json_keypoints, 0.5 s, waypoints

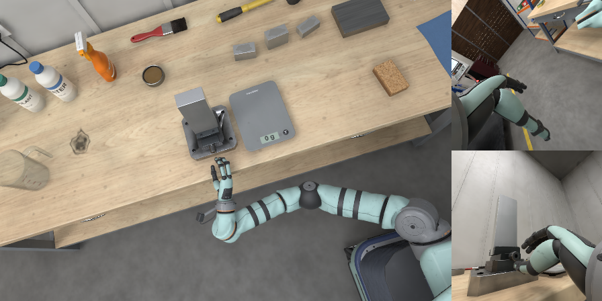R 654 -561 59, 14 -97 -17, -62 -22 75, 27, tips 12 19 104, 18 59 105, 3 59 105. L 478 -9 138, 0 0 -100, -100 0 0, 81, tips 13 10 103, 18 -89 104, 3 -90 105. Camera 554 -249 1105, 5 -31 -95, -95 27 -14
{"right": {"points": [637.1, -444.5, 79.8, 669.1, -556.2, 41.4, 639.6, -566.8, 76.7], "thumb": [12.2, 19.4, 104.4], "index": [17.8, 59.2, 105.2], "middle": [3.5, 59.1, 105.1]}, "left": {"points": [478.3, -9.3, 258.0, 427.6, -8.9, 138.2, 528.2, -8.9, 137.9], "thumb": [12.7, 10.3, 103.3], "index": [17.8, -89.0, 104.3], "middle": [3.4, -89.5, 105.2]}}

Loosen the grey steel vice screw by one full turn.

{"right": {"points": [634.7, -484.3, 82.3, 666.6, -595.8, 43.6, 637.1, -606.5, 79.1], "thumb": [12.3, 19.1, 104.4], "index": [17.8, 59.3, 105.2], "middle": [3.5, 59.2, 105.6]}, "left": {"points": [478.2, -9.4, 257.9, 427.5, -9.0, 138.1, 528.1, -9.0, 137.7]}}
